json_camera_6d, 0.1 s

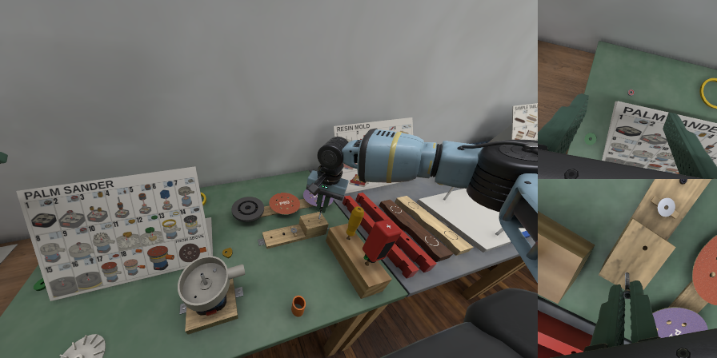R 176 95 635, 1 80 60, -88 -29 39, 8. L -603 -39 384, -16 34 93, 96 -16 22, 78. Base. Head -16 36. Camera 566, 0 -80 -59
{"right": {"position": [0.176, 0.095, 0.635], "rotation": [-0.484, 0.529, -0.697, -0.875, -0.286, 0.391], "gripper": 0.008}, "left": {"position": [-0.603, -0.039, 0.384], "rotation": [-0.228, -0.925, 0.305, 0.961, -0.163, 0.224], "gripper": 0.078}, "base": [0.000, 0.000, 0.000], "head": [-0.280, 0.637]}

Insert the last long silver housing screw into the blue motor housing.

{"right": {"position": [0.171, 0.073, 0.612], "rotation": [-0.484, 0.529, -0.697, -0.875, -0.284, 0.392], "gripper": 0.000}, "left": {"position": [-0.603, -0.039, 0.383], "rotation": [-0.228, -0.925, 0.305, 0.961, -0.163, 0.225], "gripper": 0.078}, "base": [0.000, 0.000, 0.000], "head": [-0.279, 0.637]}
